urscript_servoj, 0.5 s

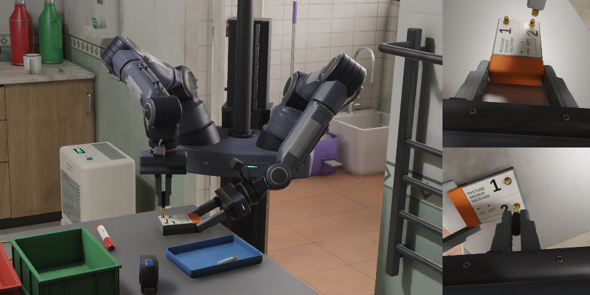R joints 4 64 35 61 -52 75 -157, 612 -102 893, 0 0 -100, 22 -97 0, 9. L joints 12 65 16 90 85 26 24, 593 -18 840, 40 -80 -44, -89 -45 0, 64. Torso joints 516. Camera 2257 308 1504, -95 -16 -27, -17 99 2
servoj([0.0785, 1.1116, 0.6022, 1.0711, -0.9160, 1.3049, -2.7485]) # right
rq_move(234) # right
servoj([0.2135, 1.1394, 0.2821, 1.5791, 1.4857, 0.4605, 0.4197]) # left
rq_move(106) # left
set_torso([0.516])

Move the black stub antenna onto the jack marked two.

servoj([0.0791, 1.1234, 0.5985, 1.0637, -0.9185, 1.2998, -2.7514]) # right
rq_move(241) # right
servoj([0.2149, 1.1396, 0.2832, 1.5795, 1.4873, 0.4616, 0.4171]) # left
rq_move(129) # left
